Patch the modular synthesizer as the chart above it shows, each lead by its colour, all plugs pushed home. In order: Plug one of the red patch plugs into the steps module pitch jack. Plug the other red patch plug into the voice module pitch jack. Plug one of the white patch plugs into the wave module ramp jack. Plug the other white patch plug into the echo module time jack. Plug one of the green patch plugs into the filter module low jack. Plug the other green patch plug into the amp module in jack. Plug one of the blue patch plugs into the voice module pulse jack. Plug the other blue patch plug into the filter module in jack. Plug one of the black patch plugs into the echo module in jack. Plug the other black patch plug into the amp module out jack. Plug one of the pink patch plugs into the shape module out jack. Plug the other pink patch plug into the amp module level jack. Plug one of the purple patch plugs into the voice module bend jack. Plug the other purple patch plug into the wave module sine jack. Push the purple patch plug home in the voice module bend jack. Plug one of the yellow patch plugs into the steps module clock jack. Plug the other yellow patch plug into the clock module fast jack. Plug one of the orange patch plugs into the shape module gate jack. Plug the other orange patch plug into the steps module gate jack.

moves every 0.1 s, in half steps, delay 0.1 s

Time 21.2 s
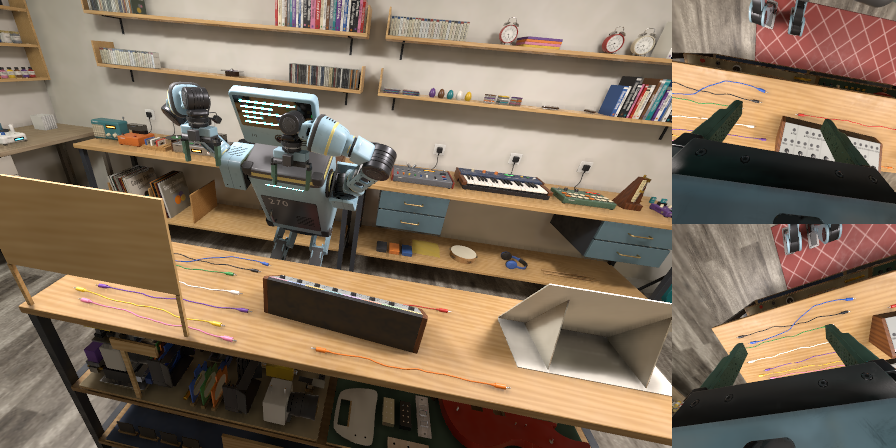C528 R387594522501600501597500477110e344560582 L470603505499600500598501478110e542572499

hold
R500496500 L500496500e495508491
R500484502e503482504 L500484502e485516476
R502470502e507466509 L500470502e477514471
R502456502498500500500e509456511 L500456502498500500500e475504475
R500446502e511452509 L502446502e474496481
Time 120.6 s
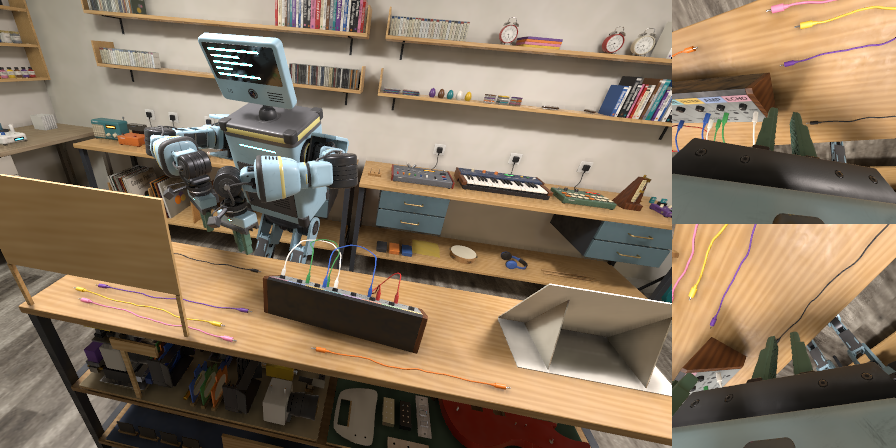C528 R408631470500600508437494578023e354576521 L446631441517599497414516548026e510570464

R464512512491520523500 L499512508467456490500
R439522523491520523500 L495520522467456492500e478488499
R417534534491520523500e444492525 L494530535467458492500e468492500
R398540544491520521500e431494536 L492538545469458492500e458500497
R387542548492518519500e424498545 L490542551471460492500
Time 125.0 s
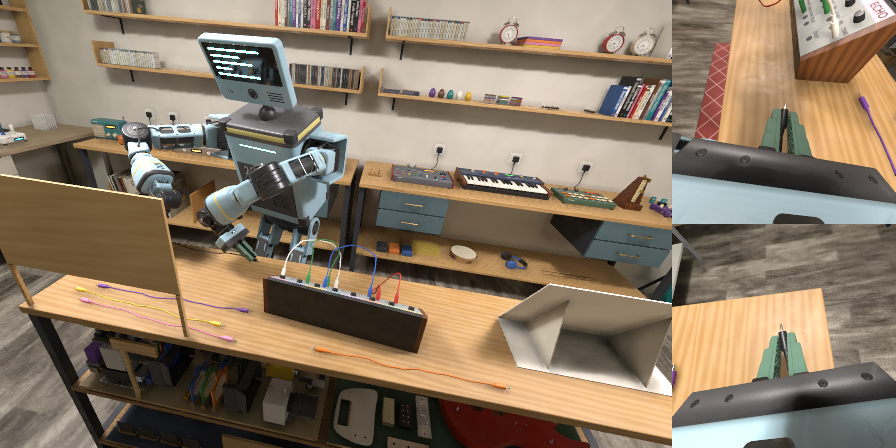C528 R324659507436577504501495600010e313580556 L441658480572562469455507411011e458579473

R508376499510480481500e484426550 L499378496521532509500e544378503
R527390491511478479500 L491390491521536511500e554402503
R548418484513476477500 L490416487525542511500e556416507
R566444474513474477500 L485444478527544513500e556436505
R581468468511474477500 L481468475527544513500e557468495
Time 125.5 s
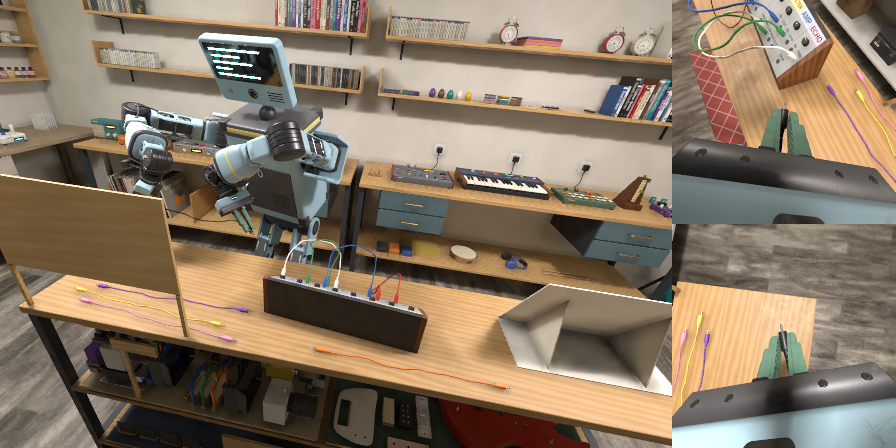C528 R331634504451587501480488597010e311567563 L439633478553575461427517433011e469556474

R591492465511474475500 L481492475527544513500e561496483
R593496463511474475500 L479498473526546515500e561504483
R595500463513474475500 L477500475526546515500e563516480
R597500464511474475500 L479498477527544513500e563528478
R597502466511474475500 L479500477527544513500e557532481
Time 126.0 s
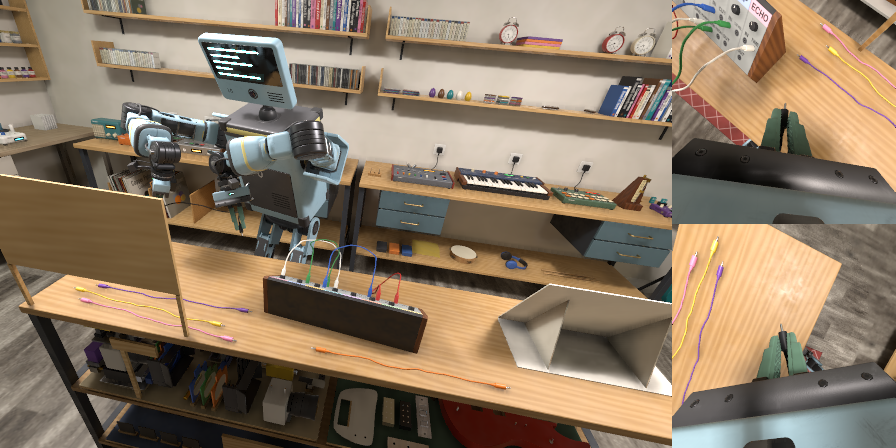C528 R356631495472596502454485587011e319565551 L433630471526590466405518474011e485553470

R595496465511474475500 L479498475526544515500e556520489
R586502470511476477500 L482500480527542513500
R574500473509478479500 L484498484523538513500
R548500484508482483500 L489500493519532510500
R523500495506484485500 L492500499515526508500
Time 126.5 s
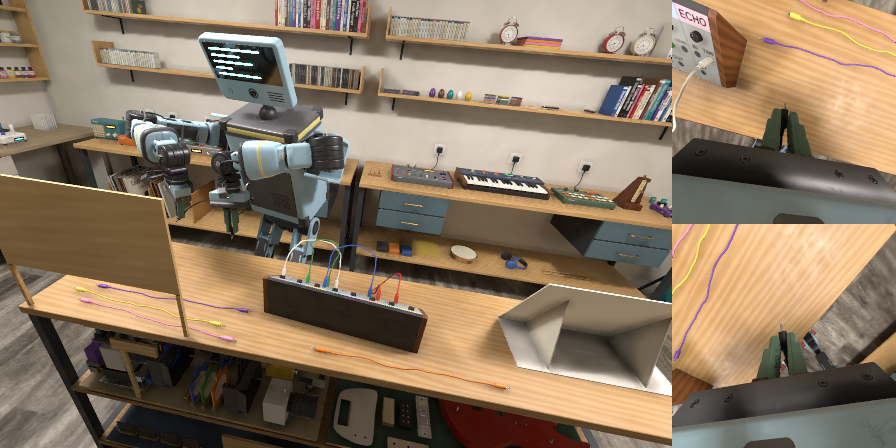C528 R379631486492599507433489573011e329568539 L428630466504598482401507514011e499560466

R508500499508482483500 L493500505519530510500
R504500502511478479500 L495500507521536513500
R504500502508480481500 L498500504521534511500
R502500502506486487500 L498500504517528508500
R500500502505492493500 L498500504509516505500
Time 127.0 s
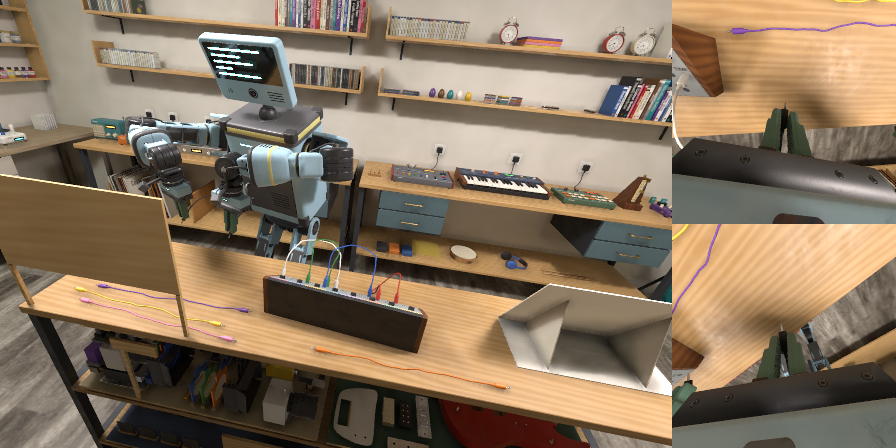C528 R382631486507599515420496560011e329573538 L427630467492600500410493543011e507566465

hold
hold
hold
hold
B500502503
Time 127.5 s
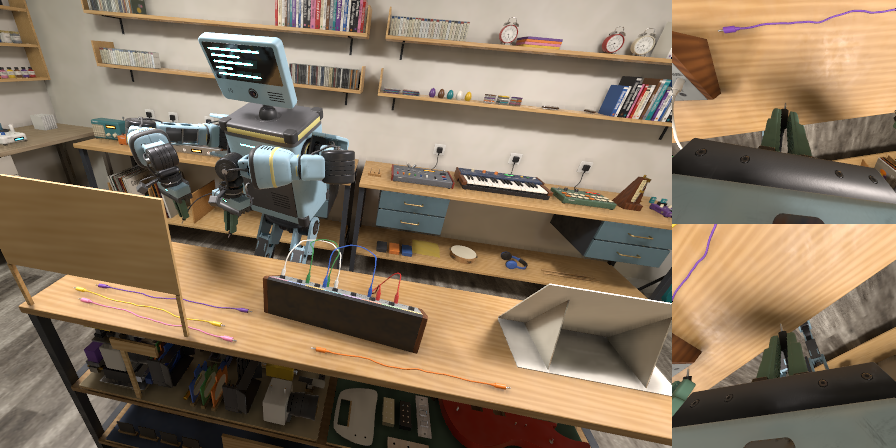C528 R382631486508598516419497558011e328574538 L427630467491600503412490546011e508568465

B499507511
B498514523
B498521534
B497526544
B496530550
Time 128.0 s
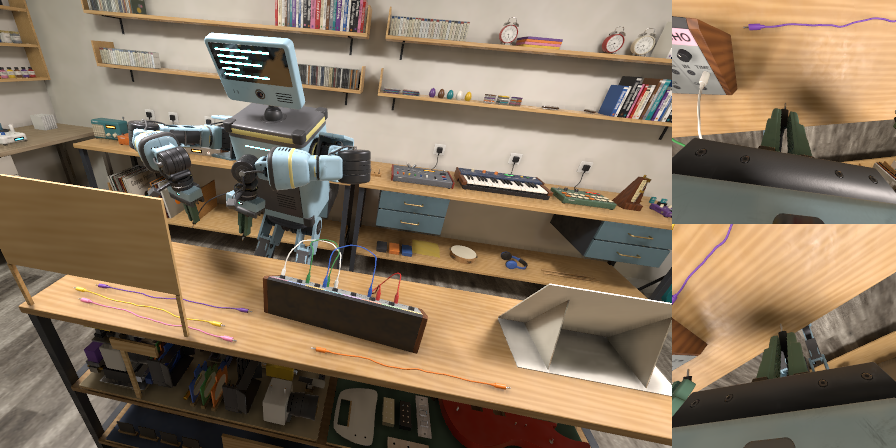C528 R396631480507598517414497551011e336574529 L442630464491600502408491539011e520568467

L502500500 B495533554
B495533554
B496531552
B497528547
B497523539
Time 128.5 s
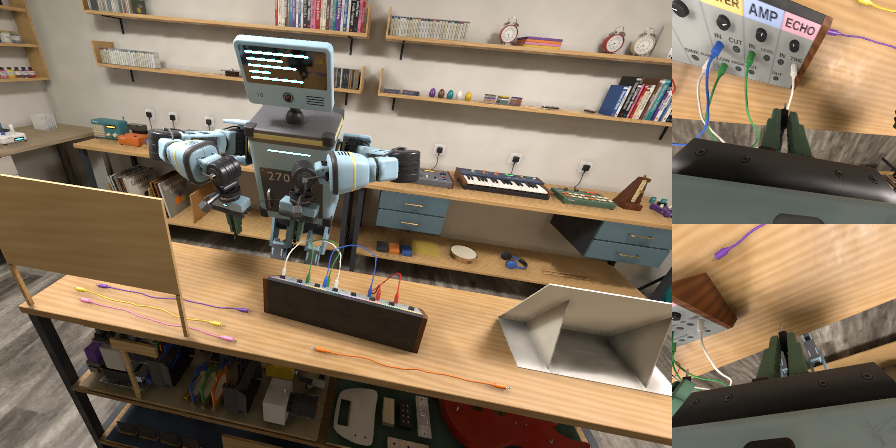C528 R438631467503598518405497532011e371574500 L486630462490600500402490519011e564568483

B498517529
B499510517
hold
hold
hold
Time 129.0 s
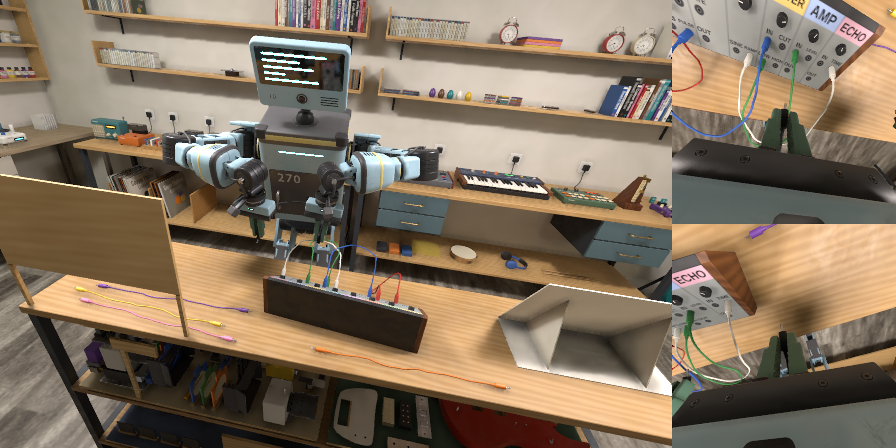C528 R448631465502598518404497526011e381574495 L498630463490600500401491513011e574568488

hold
hold
hold
hold
hold
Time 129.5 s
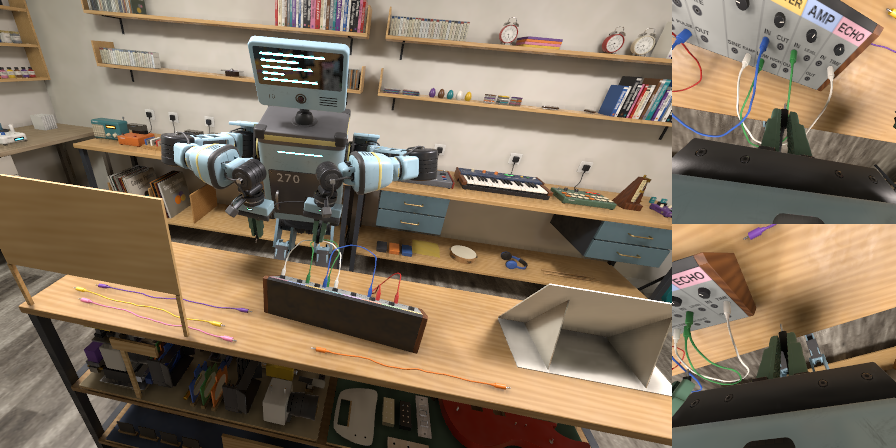C528 R448631465502598518404497526011e380574495 L497630463490600500401491513011e574568488

L499536496
L499574492
R502502498 L498596486
R500500498498500500500 L496596483498498500500e486542486
R500500500 L495580479e481534488
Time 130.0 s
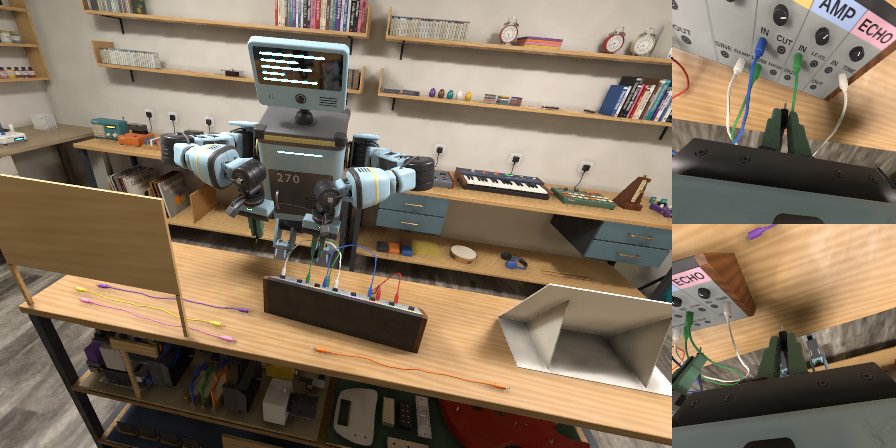C528 R449631465502598518404497526011e381574495 L497646460491600500401491513011e573575486

L493554477e483526490
L496526483
L499510494
hold
hold
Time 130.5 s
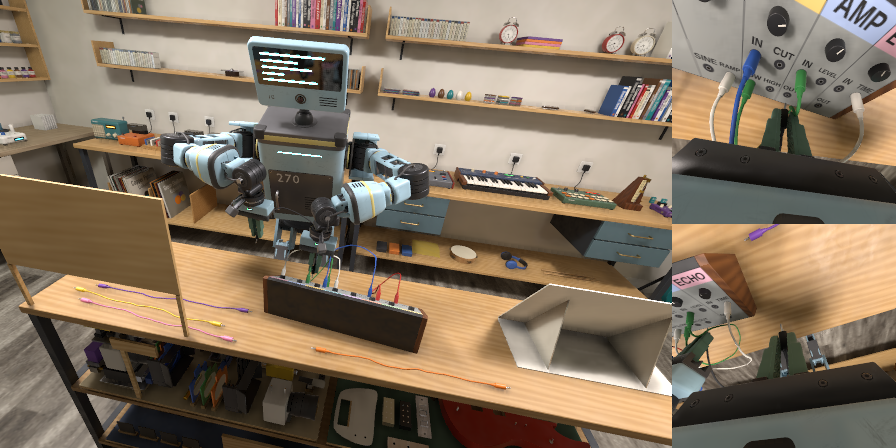C528 R449631465502598517404498526011e380574495 L496656457491600499401491512011e569581484

hold
hold
hold
hold
hold
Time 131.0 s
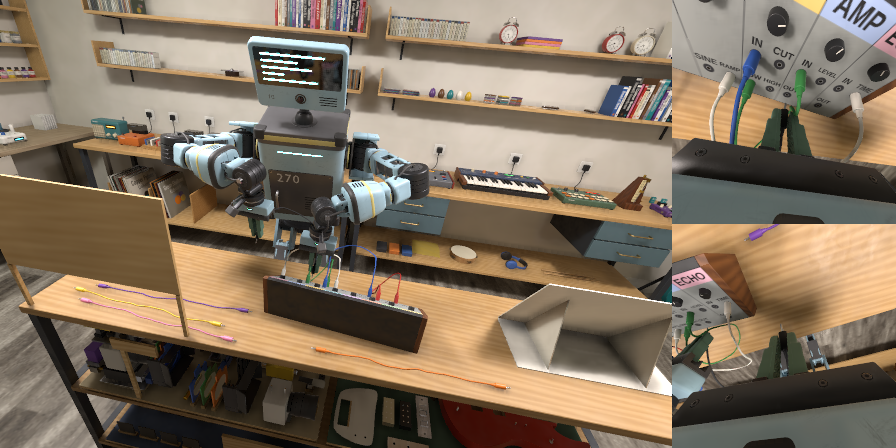C528 R449631465502598517404498526011e380574495 L496656457491600499401491512011e569581484

hold
hold
hold
hold
hold
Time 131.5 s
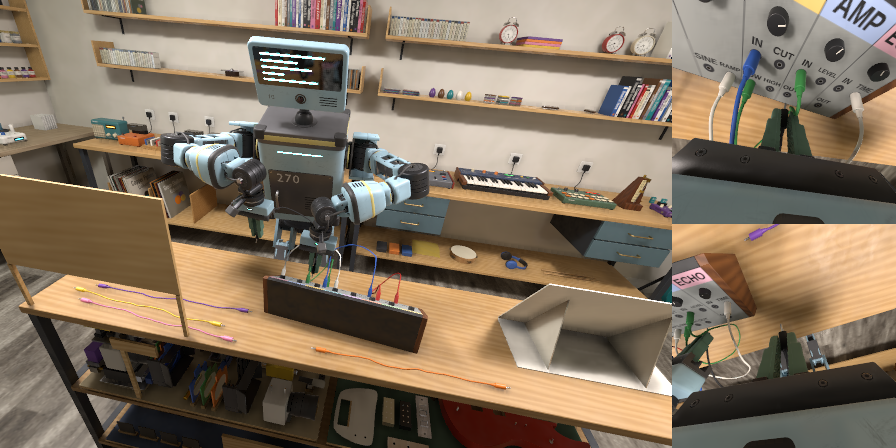C528 R449631465502598517404498526011e380574495 L496656457491600499401491512011e570581484

hold
hold
hold
hold
L497512492
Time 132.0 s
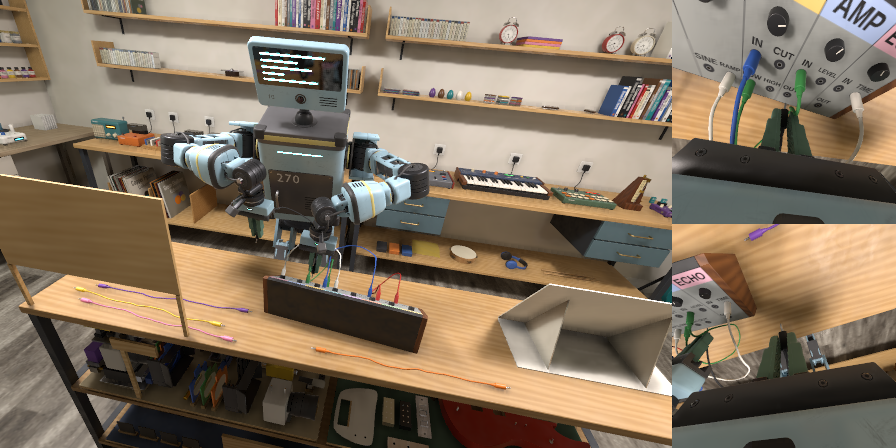C528 R449631465502598517404498526011e380574495 L496656457491600499401491512011e570581484

L494524485
L494530483
L494528481
L494526481498500500500
L496524483
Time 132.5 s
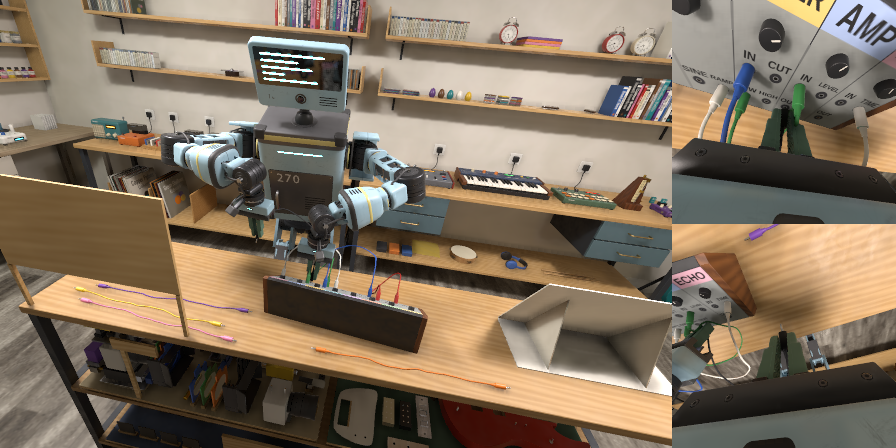C528 R449631465502598517404498526011e380574495 L495661453491600499401492512011e567584483

L496522483
hold
hold
hold
hold
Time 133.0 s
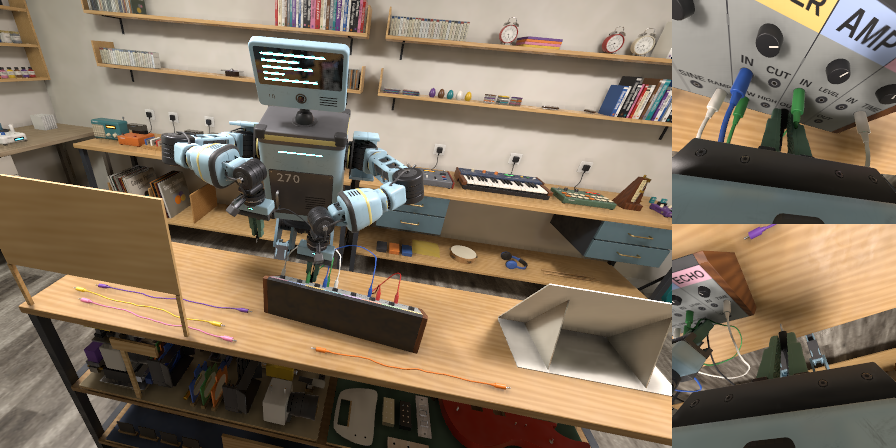C528 R449631466502598517404498526011e380574495 L495662453492600500401492512011e566585483

hold
L499508494
L500502500498500502510
L500500500500500500508
hold
L498500500
L498496500
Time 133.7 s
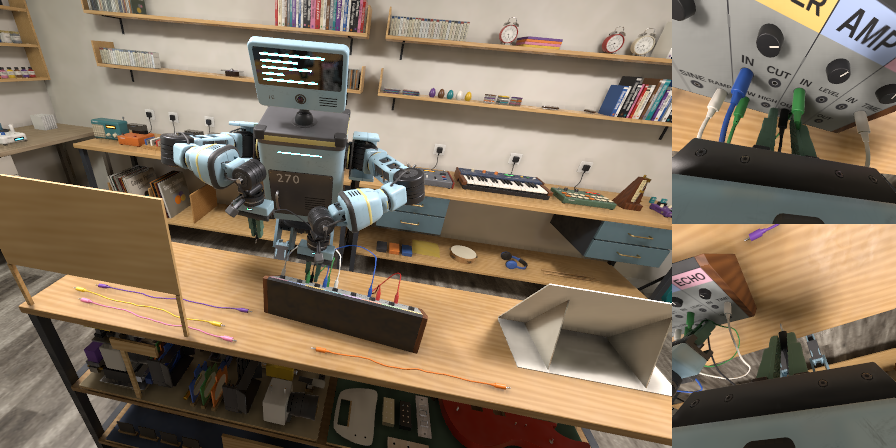C528 R448631465502598517404498526011e380574495 L495662453492600499401492513019e566585483

L501466506
R500502498 L503430510e515458508
R504500499 L505396509e517440512
R516502498 L514382502e520438517
R558506491 L546406488e539458525
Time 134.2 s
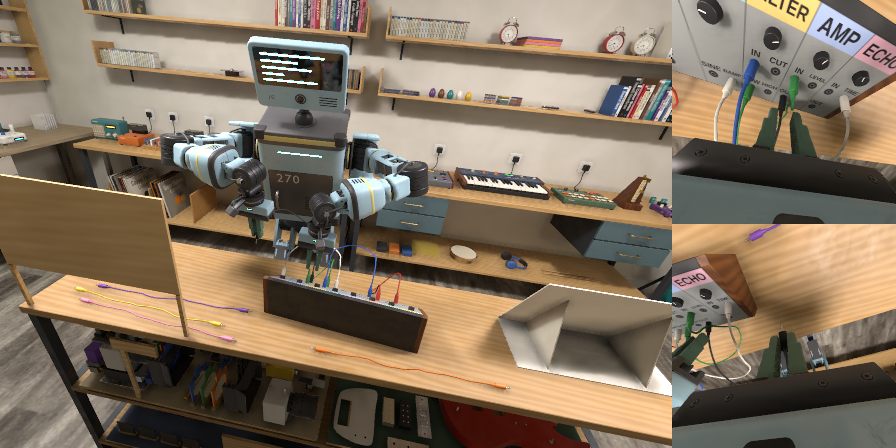C528 R449631465502598517404498526011e381574495 L495648454491600499401492512019e569577484

R603512483 L580444472e555482531
R630516476 L601470464e560494534
R624524473 L601480464e554498533
R584550472 L582488472500500500500
R538572470 L557490481
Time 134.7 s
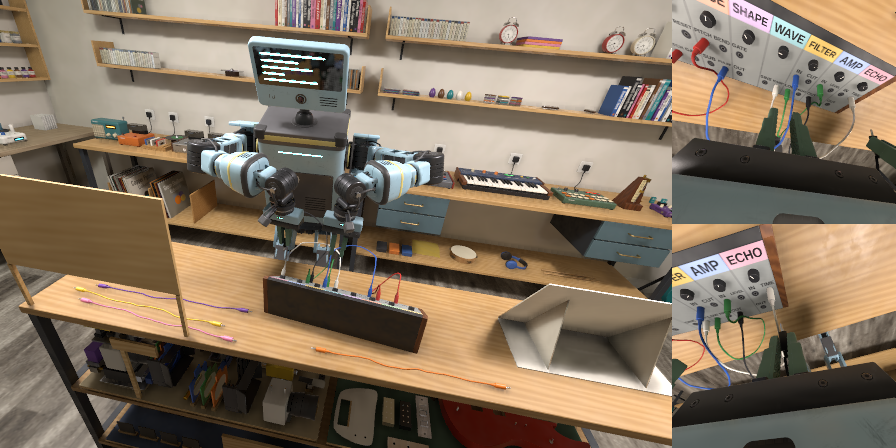C528 R477636459502598518404497526011e410579488 L518632447491600499401491512019e584571493

R506576470 L531500490
R494556469 L511500495
R494528481
hold
R500500500
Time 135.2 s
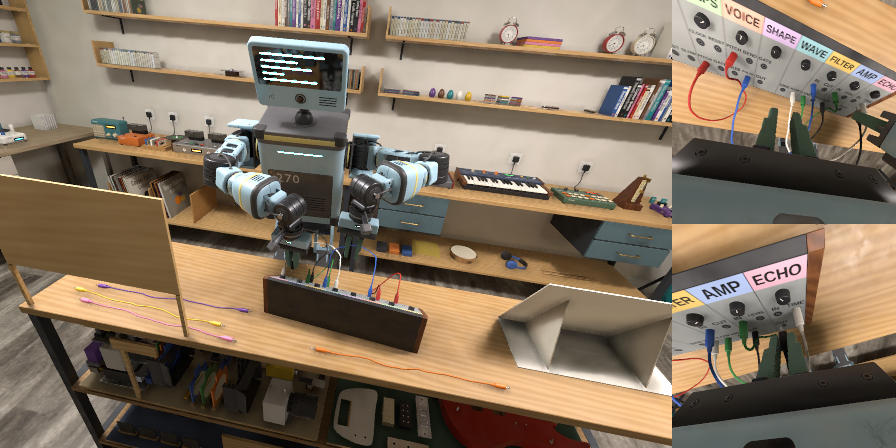C528 R479650453502598518404498526011e414586488 L524631445491600499401491512019e587572495

hold
hold
hold
hold
hold
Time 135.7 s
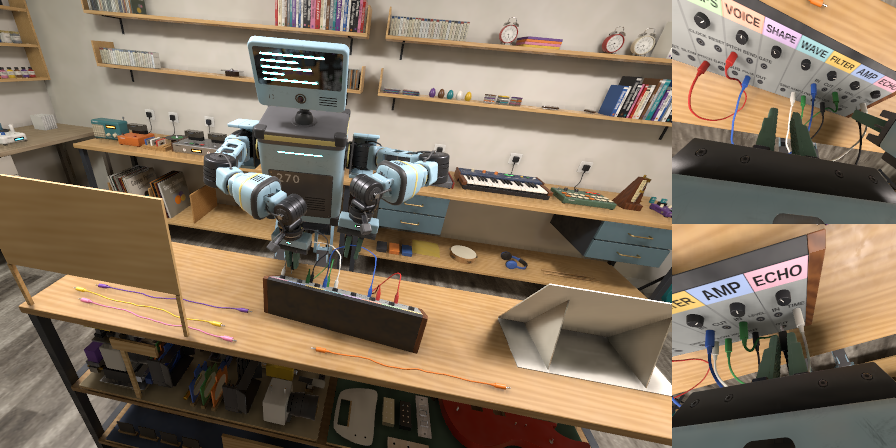C528 R479650453502598517404498526011e415586488 L524631445491600499401491512019e586572495

hold
hold
hold
R499512492
R498524486
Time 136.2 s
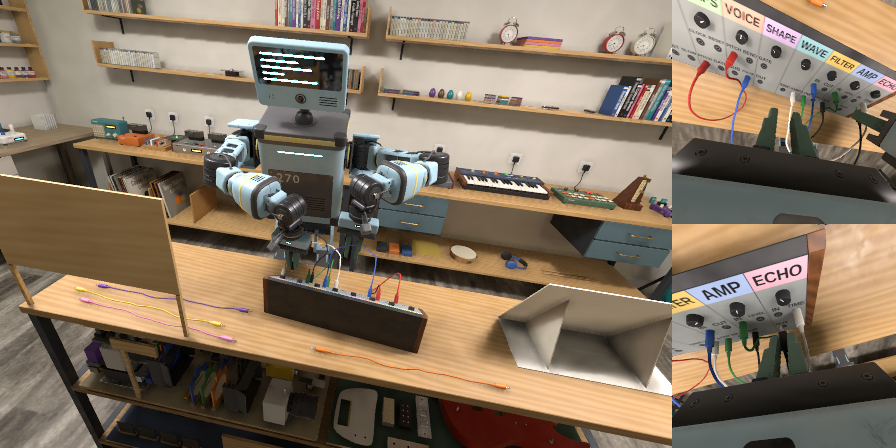C528 R479650453502598517404498526011e415586488 L524631445491600499401491512019e586572495

R498530482
R496528481e514510502
R494524481
R494524483
hold
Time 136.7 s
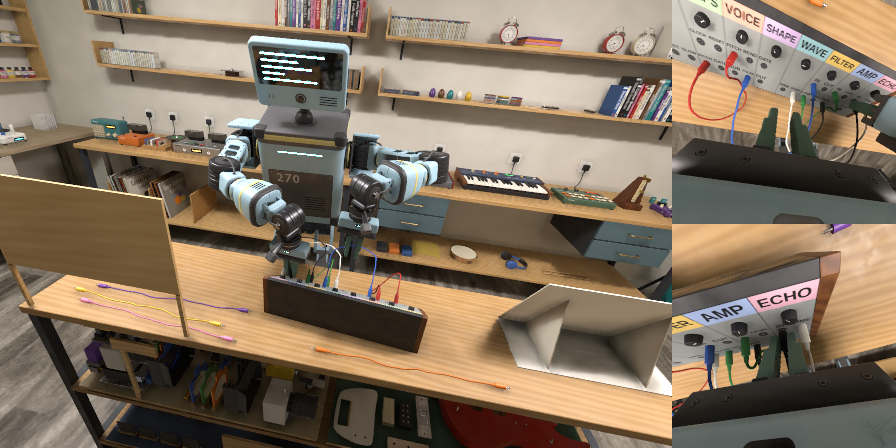C528 R478655449503598518403498526011e418589488 L524631445491600499401491512019e586572495

R495516489
hold
hold
hold
hold
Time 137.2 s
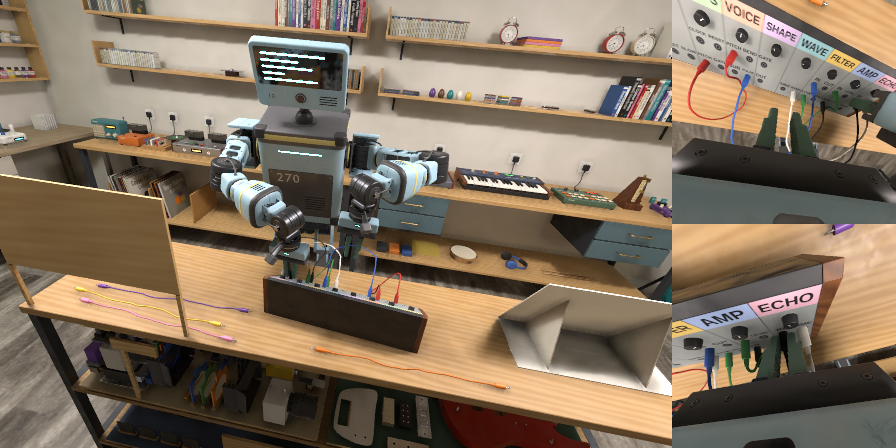C528 R478656449503598519403498526011e419590488 L524631445491600499401491512019e586572495

R497508494
R498500500498500500510
R500500500498500500508
R500498500
hold
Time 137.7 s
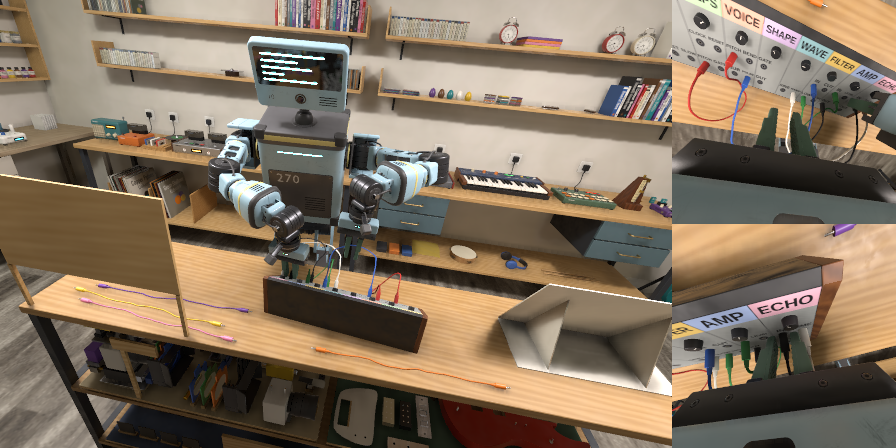C528 R478656448503598518403498526019e418590488 L524631445491600499401491512019e586572495

R500494502
R501474506
R503446510
R503418510e492450499
R501404508
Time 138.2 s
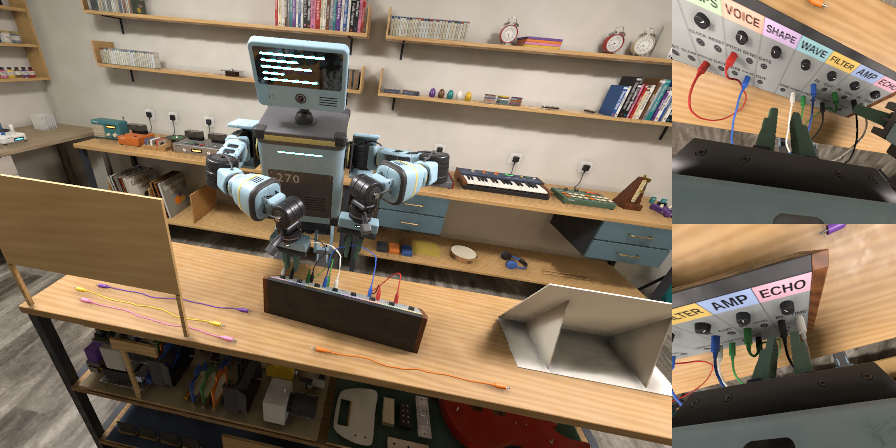C528 R478645450503598517403498526019e416584488 L524631445491600499401491512019e586572495

R501414504
R502440502
R502470502
R500490500
hold
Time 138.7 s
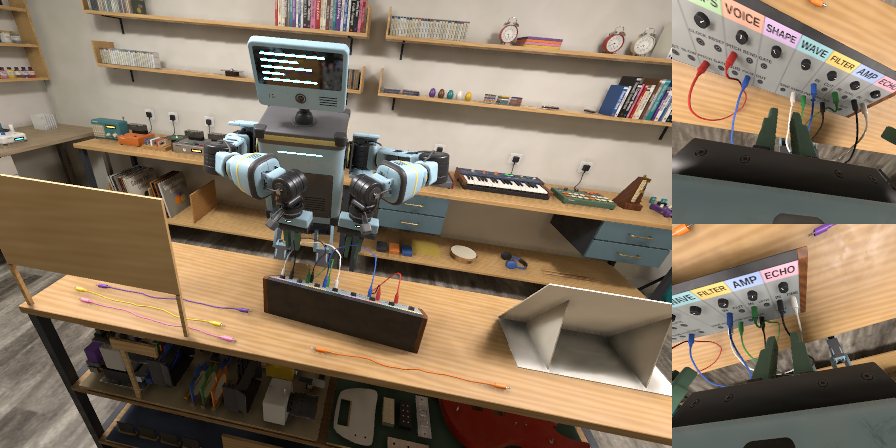C528 R479631451503598517403498526019e415577488 L524631445491600499401491512019e586572495

hold
B501500499
B510499489
B524498473
B538496458
B545495450
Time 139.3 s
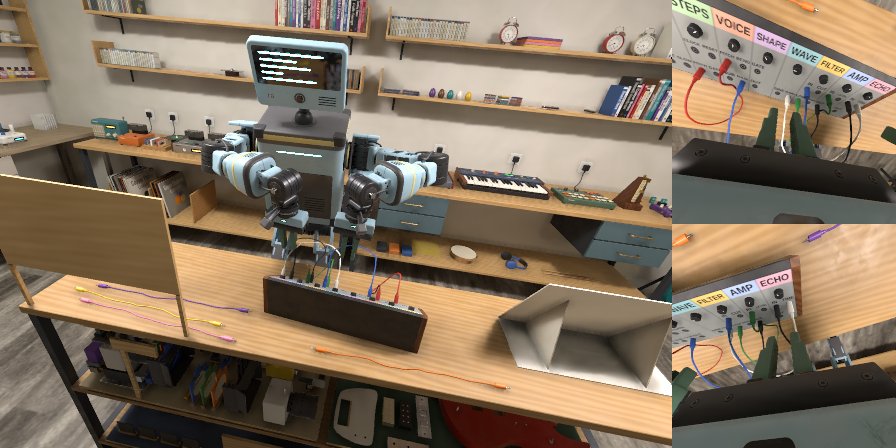C528 R471630446503599517405498531019e408577484 L516631437491600499402491518019e579572478

B544495452
B533496464
B516498483
hold
hold
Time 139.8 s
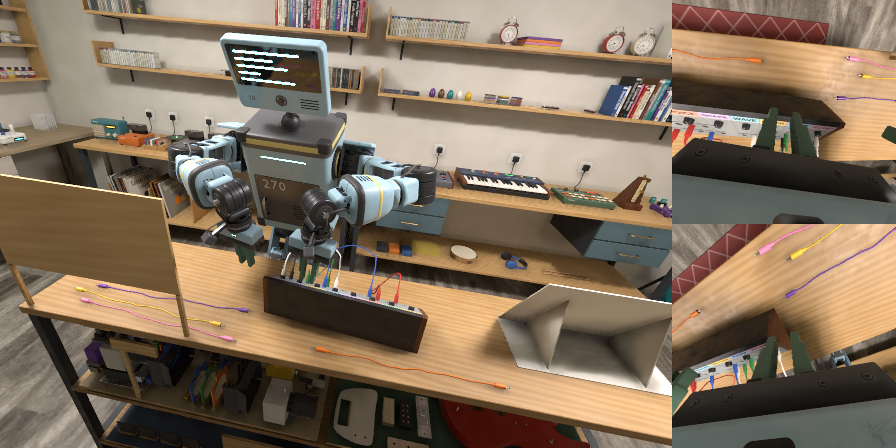C528 R449632428506598517410498543019e395577478 L493632414492600501405492530019e564572453

hold
hold
hold
hold
hold
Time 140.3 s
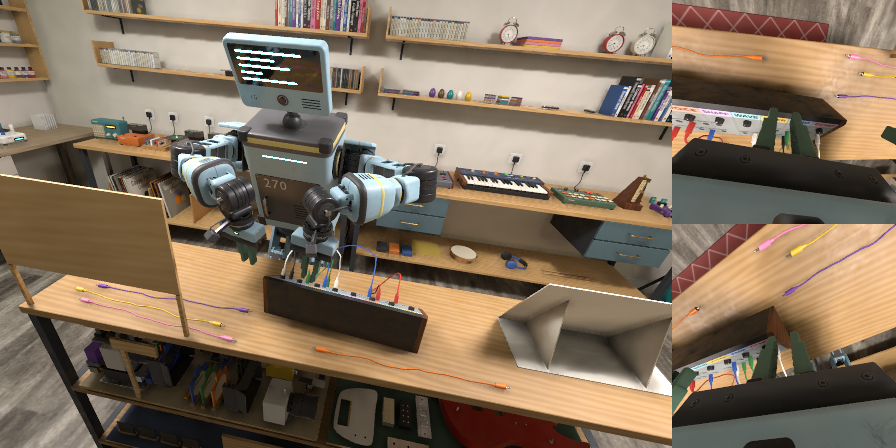C528 R451631429506598517410498543019e396577478 L494632416491600501405491530019e565572454

hold
hold
R498500498493510507500 L500500496492490497500
R492502497486520516515 L501500494482478496515
R474506497479526526500 L493504493475470493500
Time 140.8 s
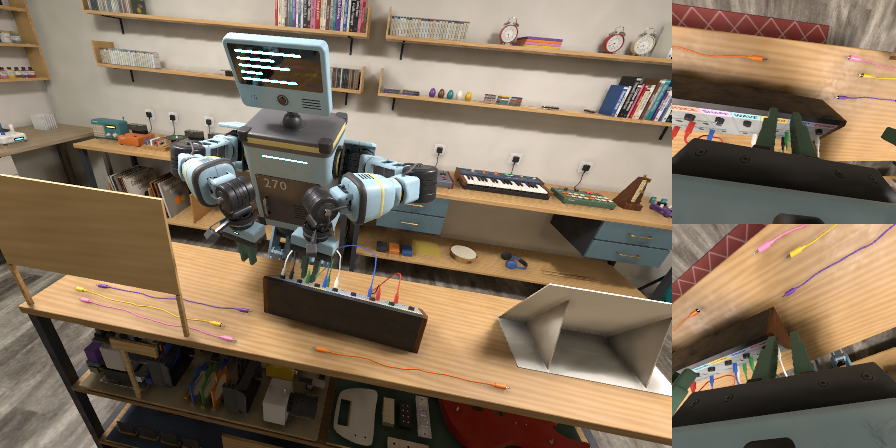C528 R451631429504599515411497545019e395576478 L494631415492600498404493527019e565572454

R450512498476530529500 L483512492471466490500
R413522499479528524500e444480513 L465522488475470493500
R383530500484522518500e421488520 L451530486480476496500
R371534502488516515500e412498525 L443534487484480496500
R372534504490514513500e416504528 L443532489486484496500
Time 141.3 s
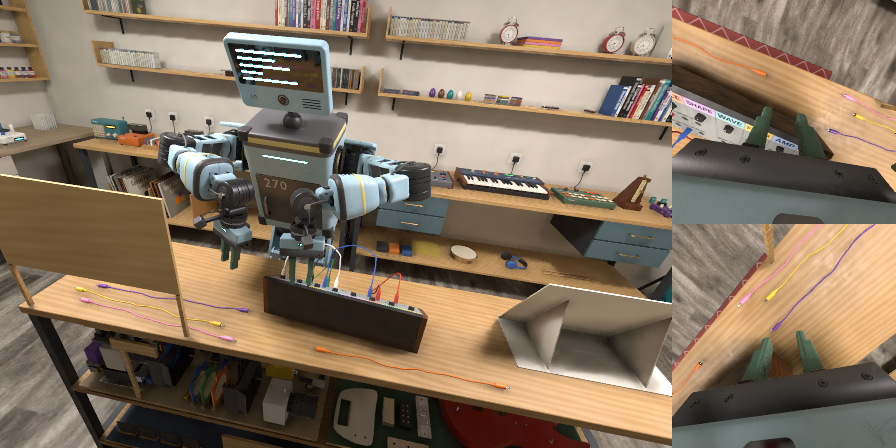C528 R429637429482598497427489568034e379571483 L486637412503596474400502499034e554571450

R374534505490514513500e422506531 L445534491488486497500
R374532505490514513500e427504535 L447532489488484497500
R374534505490514513500e431506538 L445532489486484496500
R374534505490514513500e437510539 L445532489486486496500
R374536507490514513500e441514539 L445536491488486497500
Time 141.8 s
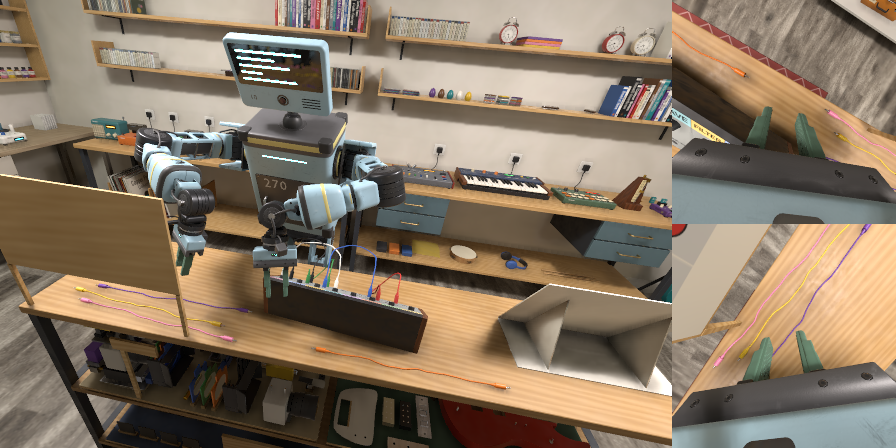C528 R395646431470595491438488578034e359573492 L471646410511592463401505484034e535575445

R374532505488514513500e444512541 L445532489486484496500
R374536507490512513500e449516540 L445534491486484496500
R374534505490512513500e455516537 L445532489488486497500
R374532505488514513500e459516535 L447532489488486497500
R372532504488514513500e463518536 L447530489486484496500
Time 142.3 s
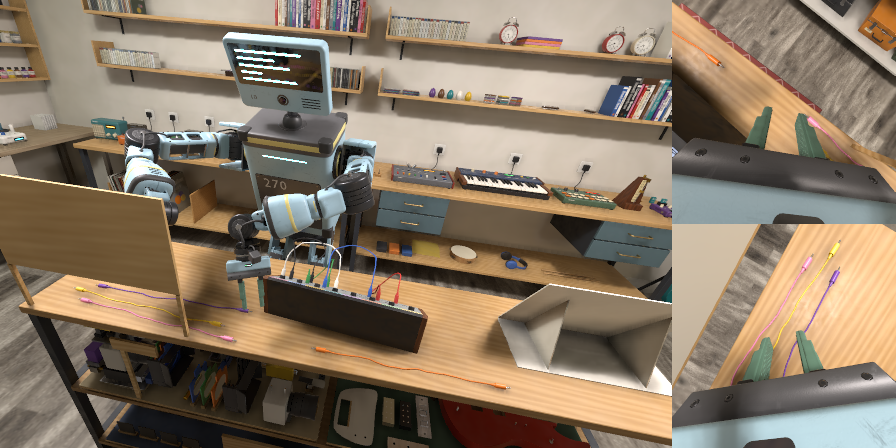C528 R364655433458590487449489585034e348577501 L457654407519588456405506471034e518580445

R372534504488514513500e470522531 L445532491486484496500
R379536503488516515500 L447534489484484496500
R400546496483522520500 L460548485480478496500
R427552485479526526500 L472554480476472495500
R460548481481524524500 L486548482477472493500
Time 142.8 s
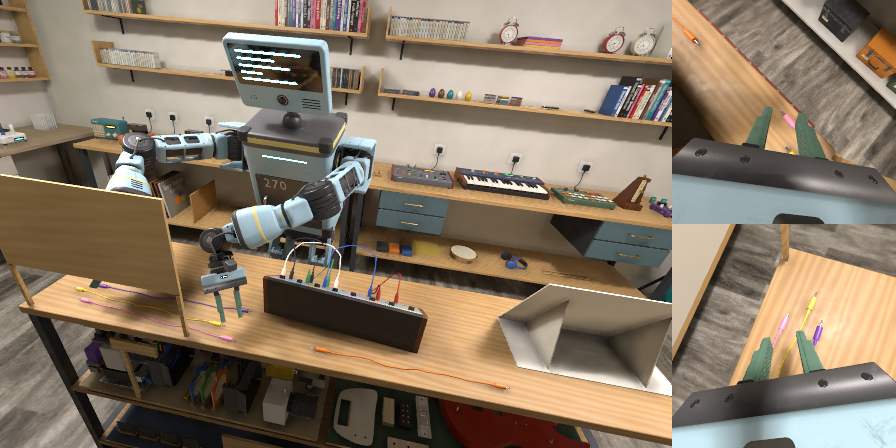C528 R329666433441580484467494594034e343586506 L443666403533578447413504451034e490595454

R484538484484520518500 L498536488480478496500
R499520490491512511500 L501520494488488499500
hold
R502498498
hold
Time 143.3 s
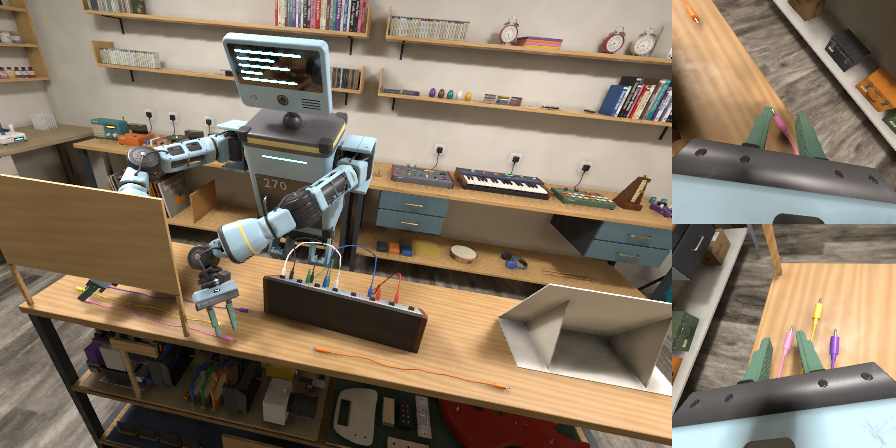C528 R326673431431571485479500598034e347591502 L442672401542571444420500440034e483602460

hold
hold
R494514501500500500491 L496514500
R490526503500502500500 L494528501500500498500
R492532501 L494534503
R496528500e502528502 L498526500
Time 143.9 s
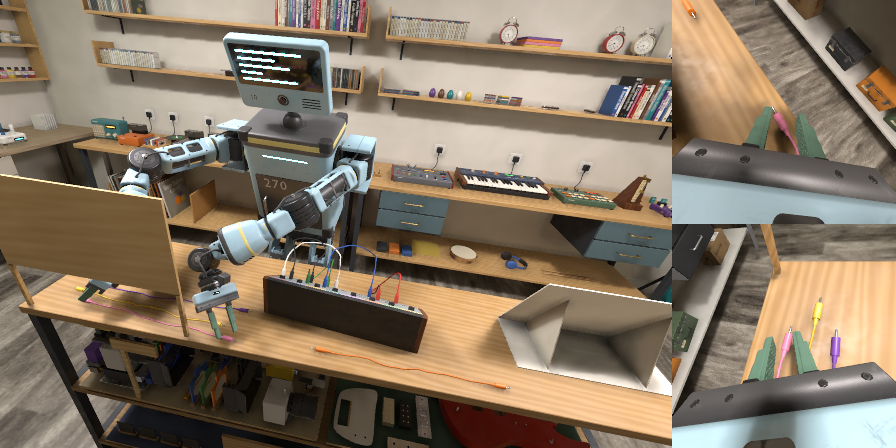C528 R324677431431571486479500598025e348595501 L441676401543571444420501440034e480606463

R502516500 L500516500
R500506502
L500502500
R500502500500500500475 L500502500500500500466
hold
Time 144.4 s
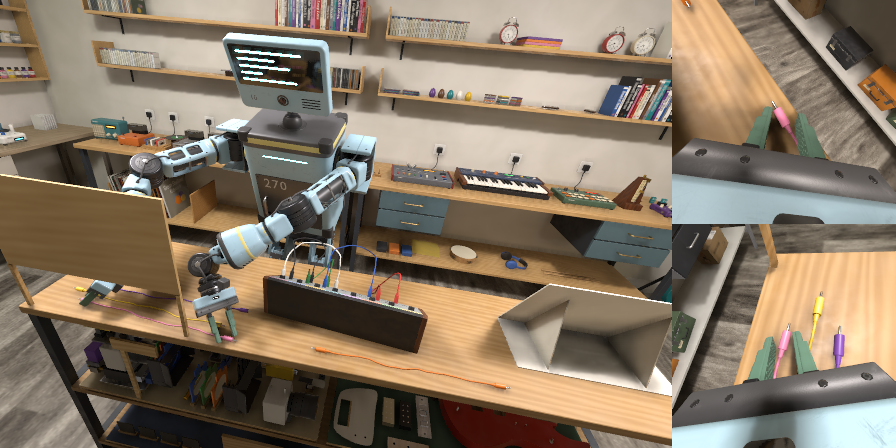C528 R324679431431571486479500598025e348597502 L441679401543570443420500440034e480607464

hold
hold
hold
hold
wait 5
R498466502 L504468500
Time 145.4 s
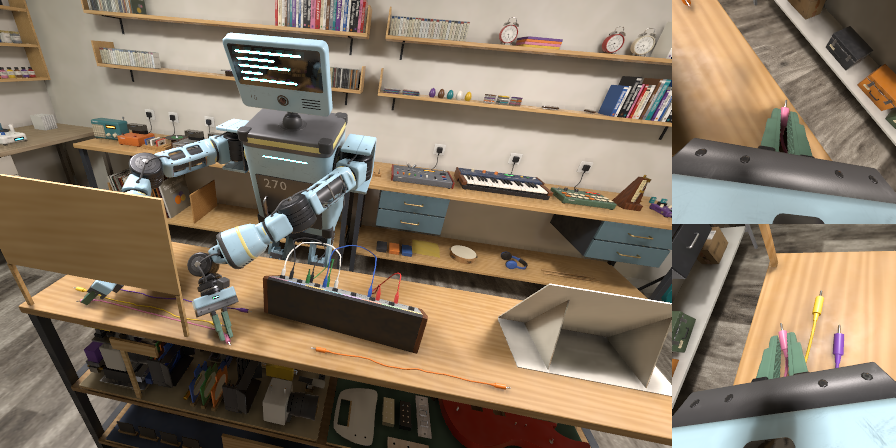C528 R324679431431571486479500598011e348597502 L441679402543570443420500440011e479607464

R500428504 L505430505
R499390508 L507394507
R500378514e472430531 L507380511
R501368512e476426533 L507370511
R506370513500500500500e480432532 L511372511502500498500
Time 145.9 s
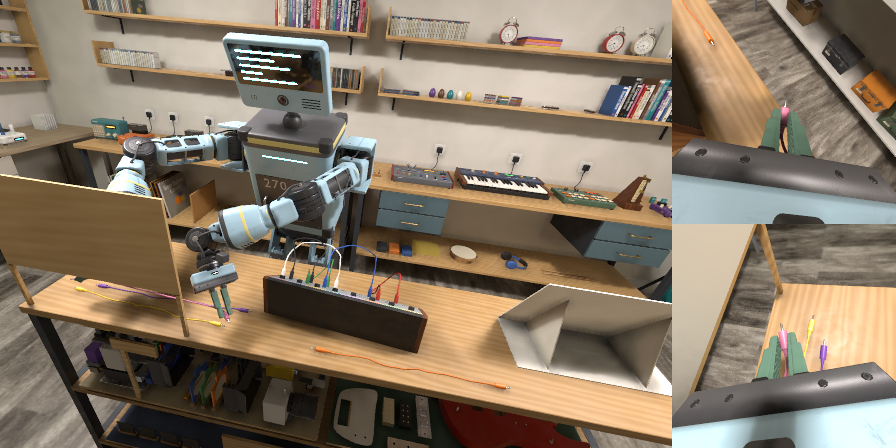C528 R325652433431571485479500598011e341581509 L441652404542571443420499440011e488588455

R530384516505494495500e484440528 L522386517508506499500
R562400518509488491500 L535402523514514500500
R599434518514482486500 L551436528520520502500
R623472519519478480500 L562470534526526503500
R633494518519476478500e521486476 L566492536530528502500
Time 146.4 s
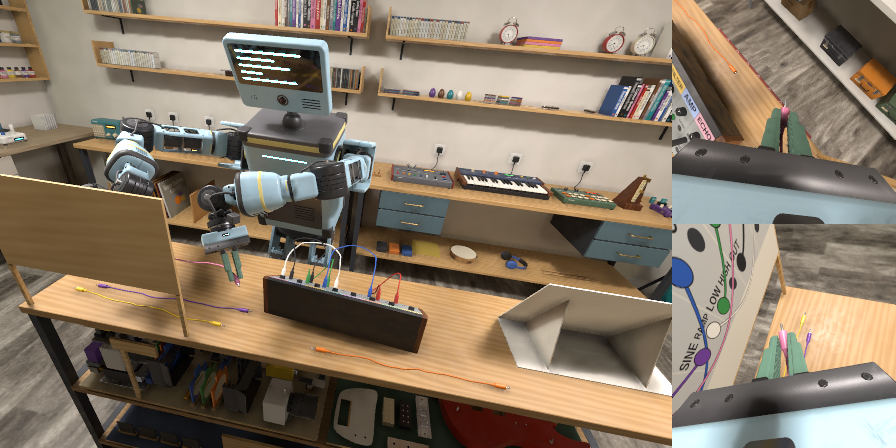C528 R345631437441579484467494594011e340570512 L452631411533579448412506453011e508572448

R637500517519476478500e526484473 L568498537530530502500
R637500519519476478500e530488467 L568500537530530504500
R638502521519474476500e532492466 L568500537530528504500
R638502521519474476500 L566500536530528504500
R636502521519476478500 L566500538530530504500
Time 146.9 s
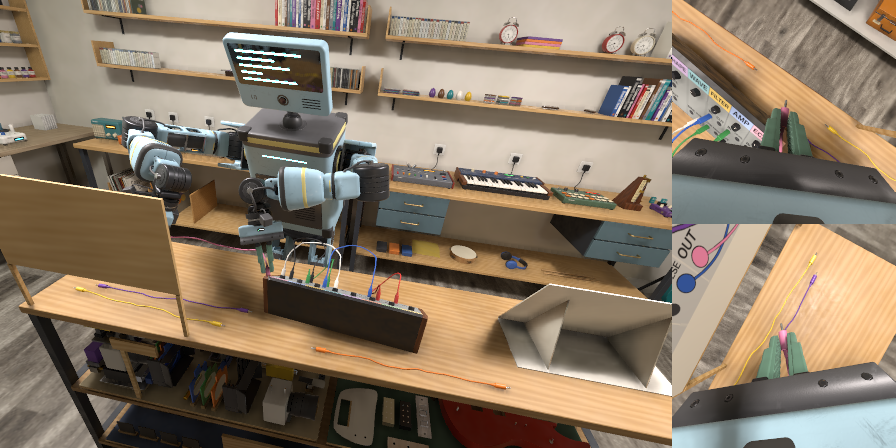C528 R378631442461591487446489584011e346568506 L468631420520591463403512479011e530571446

R636502521519476478500 L566502538530530504500
R634502521519474476500e550504458 L566500536530528504500
R634500521519474476500e556504457 L568498537530528502500
R634500521519476478500e560510457 L568498539530530502500
R632502522519476478500e564516458 L568500539530530504500
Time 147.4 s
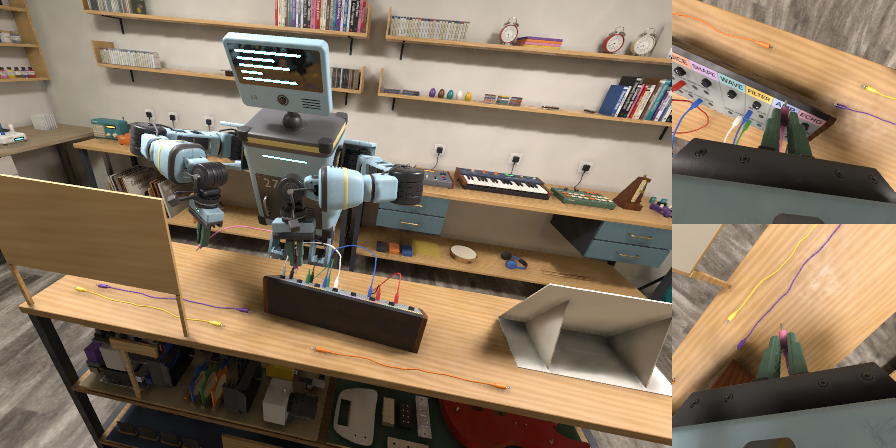C528 R419632448485599499425489565011e363569491 L488631431509599488401510513011e558573451

R634498523519476476500e567516460 L568498539530528504500
R634500523519476476500e573522461 L568498539530528504500
R628498522517476478500e575522465 L566496538528528503500
R606498519514480482500e566520474 L557498531524524503500
R579500514510486487500 L541500523518518500500
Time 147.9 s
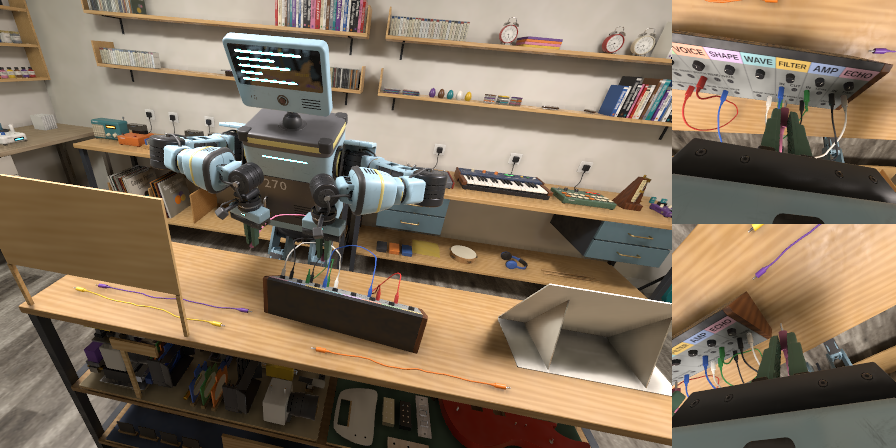C528 R453631453503599514411496546011e382574481 L506630441505599512408500539011e575577459

R541500507505492493500 L521498511510510499500
hold
R498500500
hold
hold
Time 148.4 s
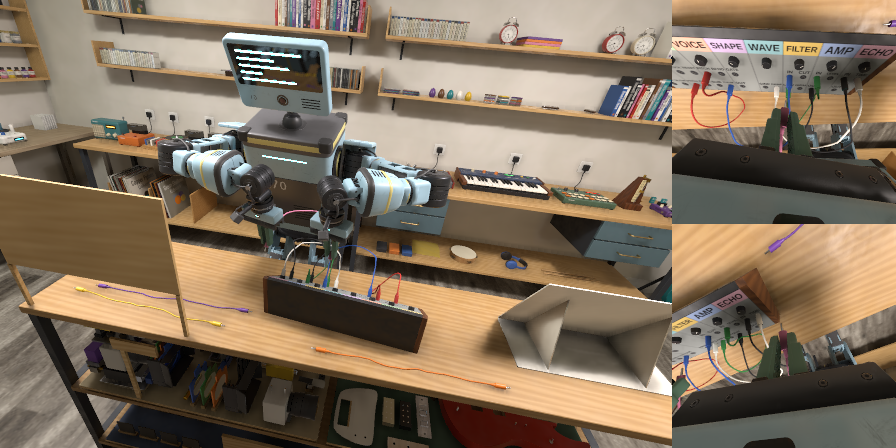C528 R458631454506599516409499542011e386576480 L509630442506598516410498543011e577577460

B500501501
B498505511
B495512529
B493519545
B492522552
